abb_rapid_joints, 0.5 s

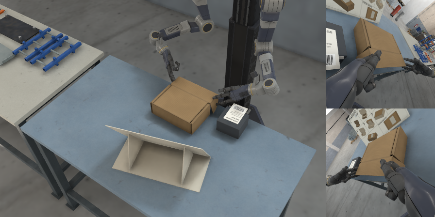R joints 27 -6 6 92 66 -101 -2, 330 -127 954, -31 92 -25, 91 22 -34, 0, tips 56 103 74, 27 144 97, 6 36 72, -18 145 98, -39 121 88. L joints 30 -2 3 88 65 -104 -3, 338 136 953, -36 -90 -25, -90 27 33, 0, tips 57 -103 74, 26 -141 100, 6 -36 73, -18 -145 97, -40 -123 86. Torso joints 709. Base. Camera 1564 763 2284, -51 -44 -74, -59 80 -7
T_ROB_R: MoveAbsJ [26.8,-6.4,5.8,92.2,65.6,-100.6,-1.9], vmax, fine, tool0;
T_ROB_R: g_MoveTo 0.0;
T_ROB_R: Set_thumb [55.8,103.3,74.4];
T_ROB_R: Set_index [26.6,143.6,96.6];
T_ROB_R: Set_middle [5.7,36.1,72.4];
T_ROB_R: Set_ring [-17.6,144.7,97.6];
T_ROB_R: Set_little [-39.2,120.9,88.1];
T_ROB_L: MoveAbsJ [30.0,-2.1,2.9,88.4,64.5,-103.8,-3.2], vmax, fine, tool0;
T_ROB_L: g_MoveTo 0.0;
T_ROB_L: Set_thumb [57.1,-103.5,74.1];
T_ROB_L: Set_index [26.4,-141.0,100.1];
T_ROB_L: Set_middle [5.7,-35.7,72.6];
T_ROB_L: Set_ring [-18.2,-144.7,96.8];
T_ROB_L: Set_little [-39.9,-122.5,85.8];
Set_torso [708.9];
Set_base [0.0,0.0,0.0];

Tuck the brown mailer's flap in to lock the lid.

T_ROB_R: MoveAbsJ [26.5,-7.2,5.4,92.2,65.7,-99.4,-2.0], vmax, fine, tool0;
T_ROB_R: Set_thumb [55.7,103.1,74.8];
T_ROB_R: Set_index [26.1,143.5,96.4];
T_ROB_R: Set_middle [5.7,36.1,72.5];
T_ROB_R: Set_ring [-17.8,144.8,97.6];
T_ROB_R: Set_little [-39.3,121.8,87.4];
T_ROB_L: MoveAbsJ [29.6,-2.0,2.6,87.8,64.4,-103.2,-3.5], vmax, fine, tool0;
T_ROB_L: Set_thumb [58.0,-103.5,74.4];
T_ROB_L: Set_index [26.6,-143.4,96.6];
T_ROB_L: Set_ring [-18.0,-144.5,97.0];
T_ROB_L: Set_little [-40.2,-122.1,85.8];
Set_base [0.2,-0.1,0.0];
